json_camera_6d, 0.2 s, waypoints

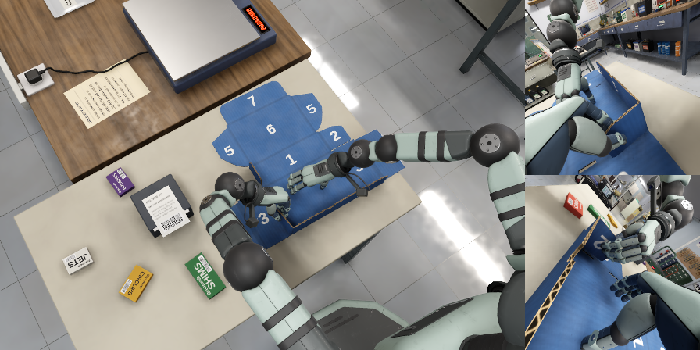R 122 37 1271, -18 38 91, -97 10 -24, 73, tips 13 -4 104, 18 82 105, 3 82 105, -10 82 102. L 51 108 1215, 21 68 70, -86 47 -20, 0, tips 12 -32 104, 15 -42 105, 3 -42 106, -11 -40 103. Base. Camera 1210, 3 -37 -93
{"right": {"position": [0.122, 0.037, 1.271], "rotation": [0.181, 0.918, -0.353, -0.967, 0.100, -0.235], "gripper": 0.073, "thumb": [0.013, -0.004, 0.104], "index": [0.018, 0.082, 0.105], "middle": [0.003, 0.082, 0.105], "ring": [-0.010, 0.082, 0.102]}, "left": {"position": [0.051, 0.108, 1.215], "rotation": [0.469, 0.558, -0.684, -0.857, 0.475, -0.200], "gripper": 0.000, "thumb": [0.012, -0.032, 0.104], "index": [0.015, -0.042, 0.105], "middle": [0.003, -0.042, 0.106], "ring": [-0.011, -0.040, 0.103]}, "base": [0.000, 0.000, 0.000]}

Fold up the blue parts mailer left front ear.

{"right": {"position": [0.123, 0.045, 1.290], "rotation": [0.179, 0.915, -0.363, -0.960, 0.081, -0.268], "gripper": 0.058, "thumb": [0.012, 0.013, 0.105], "index": [0.018, 0.082, 0.106], "middle": [0.003, 0.082, 0.105], "ring": [-0.010, 0.082, 0.102]}, "left": {"position": [0.031, 0.086, 1.213], "rotation": [0.485, 0.631, -0.606, -0.859, 0.475, -0.193], "gripper": 0.001, "thumb": [0.012, -0.031, 0.104], "index": [0.015, -0.043, 0.105], "middle": [0.003, -0.043, 0.106], "ring": [-0.011, -0.042, 0.103]}, "base": [0.000, 0.001, 0.000]}
